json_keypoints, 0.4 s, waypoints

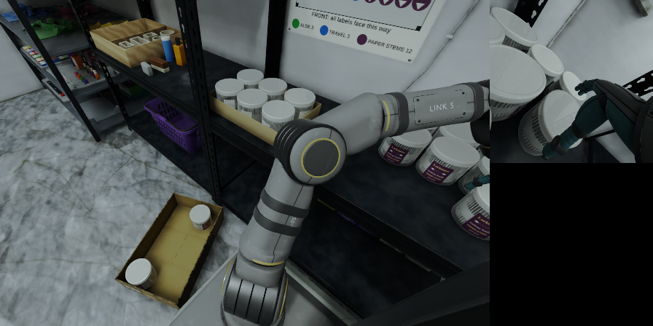R -216 -420 625, -18 1 -98, -98 2 18, 81, tips 14 -21 98, 17 100 98, 3 99 100. Base. Head -48 47. Camera -7 99 988, 46 -51 -73, -74 -67 0
{"arm": {"points": [-194.1, -420.2, 742.8, -166.4, -420.4, 615.7, -265.3, -418.7, 633.9], "thumb": [14.4, -21.1, 98.0], "index": [17.4, 99.6, 97.9], "middle": [3.3, 99.1, 99.8]}, "base": [0.0, 0.0, 0.000], "head": [-0.830, 0.815]}

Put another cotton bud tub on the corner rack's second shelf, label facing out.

{"arm": {"points": [-178.6, -408.1, 782.4, -138.1, -408.7, 658.8, -238.4, -406.9, 666.8], "thumb": [11.4, -22.5, 96.6], "index": [17.4, 101.9, 95.8], "middle": [3.3, 102.4, 97.6]}, "head": [-0.831, 0.815]}
